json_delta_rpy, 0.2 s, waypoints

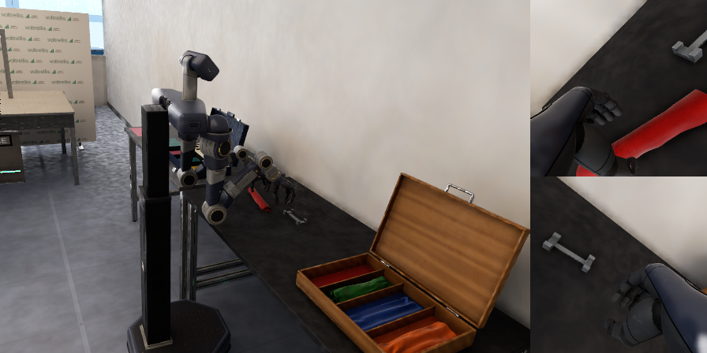R 410 -199 1023, 1 0 -100, 100 0 1, 24, tips 15 27 124, 21 66 125, 4 66 125, -13 67 122, -28 69 109. L 477 170 918, 0 -3 -100, -99 11 0, 64, tips 15 -7 124, 21 -86 125, 4 -86 125, -12 -87 122, -28 -90 109. Base. Camera -459 -1749 1799, 42 84 -35, 90 -42 8

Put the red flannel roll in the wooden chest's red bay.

{"right": {"thumb": {"thumb_x": 0.1, "thumb_y": 0.1, "thumb_z": -0.4}, "index": {"index_x": 0.0, "index_y": 0.1, "index_z": 0.0}, "middle": {"middle_x": 0.0, "middle_y": 0.3, "middle_z": 0.0}, "ring": {"ring_x": 0.0, "ring_y": 0.5, "ring_z": 0.0}, "little": {"little_x": 0.0, "little_y": -0.2, "little_z": 0.0}}, "left": {"position": {"x": -0.3, "y": 0.2, "z": -6.0}, "thumb": {"thumb_x": 0.0, "thumb_y": 0.2, "thumb_z": 0.0}, "index": {"index_x": 0.0, "index_y": -0.2, "index_z": 0.0}, "middle": {"middle_x": 0.0, "middle_y": -0.2, "middle_z": 0.0}, "ring": {"ring_x": 0.1, "ring_y": 0.3, "ring_z": -0.1}, "little": {"little_x": 0.1, "little_y": 0.0, "little_z": 0.2}}, "base": {"forward": 0.0, "left": -0.1, "turn_left": 0.0}}
